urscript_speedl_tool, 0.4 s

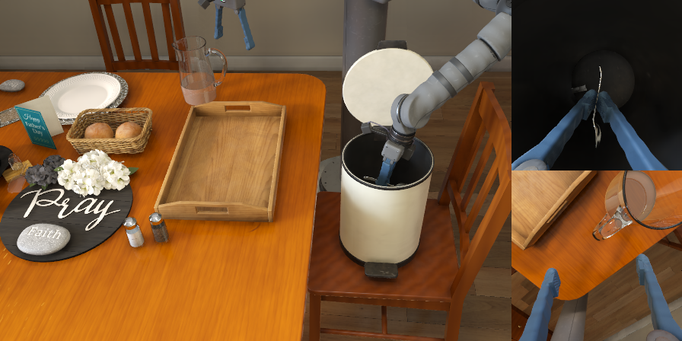R -140 780 1510, 0 100 0, -76 0 65, 124. L 271 1026 1069, -20 98 3, 54 8 84, 2. Camera 1743, -6 66 74, 100 9 0

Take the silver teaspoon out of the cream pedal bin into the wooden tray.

speedl(in_tool([0.000, 0.000, 0.000, 0.00, 0.00, 0.00]), a=5) # right
rq_move(0) # right
speedl(in_tool([0.100, -0.063, -0.195, -0.03, -0.05, -0.01]), a=5) # left
rq_move(255) # left
